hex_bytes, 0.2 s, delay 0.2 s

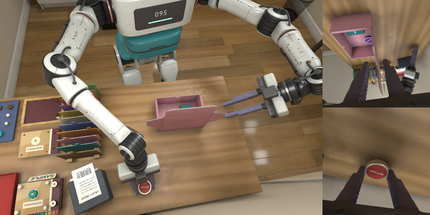R -18 758 2, 13 90 -42, 96 0 29, 50. L 265 578 253, -74 67 -7, 12 3 -99, 30. Base. Camera 791, 5 91 40, 100 -6 0

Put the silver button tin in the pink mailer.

9587A864F81A8148309F4800800800800800800C33800800800
